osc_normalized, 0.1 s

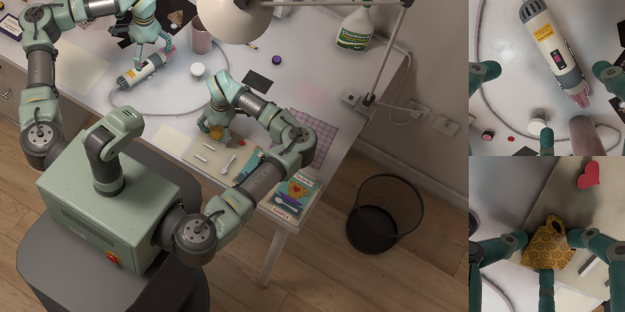R 474 -20 24, -1 -1 -100, -100 0 1, 47, tips 0 -32 147, 28 16 147, -27 15 147. L 525 275 138, 0 0 -100, 26 97 0, 105, tips 0 61 147, 53 -30 147, -53 -30 146. Base. Camera -383 -464 1678, 43 19 -88, 53 -85 8

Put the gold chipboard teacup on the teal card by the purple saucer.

[0.000, 0.000, 0.000, 0.000, 0.000, 0.000, 0.58, 0.000, 0.007, 0.000, 0.000, 0.000, 0.000, 0.000, 0.000, 0.000, 0.000, 0.000, 0.000, 0.000, 0.000, 0.000, -0.48, 0.000, 0.000, 0.000, 0.000, 0.000, 0.000, 0.000, 0.000, 0.000, 0.000, 0.000, 0.000]
